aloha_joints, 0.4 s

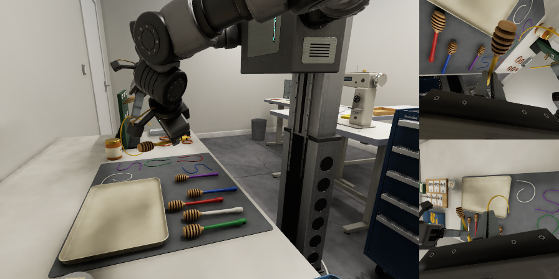R joints 80 10 -84 90 -64 -19 148, 570 59 225, 27 44 -86, 30 -89 -36, 2. L joints 79 46 -99 99 -47 24 162, 478 175 172, -17 -66 -73, 34 -73 59, 9. Torso joints 835. Base. Camera 551 745 332, -28 -92 -28, -96 29 -1
[1.374, 0.809, -1.724, 1.729, -0.821, 0.413, 2.825, 0.08, 1.400, 0.171, -1.464, 1.564, -1.115, -0.339, 2.578, 0.02, 0.835, 0.000, 0.000, 0.000]

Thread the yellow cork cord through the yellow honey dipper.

[1.280, 0.899, -1.581, 1.542, -0.631, 0.634, 2.873, 0.00, 1.340, 0.191, -1.325, 1.474, -0.865, -0.365, 2.649, 0.00, 0.837, 0.000, 0.000, 0.000]
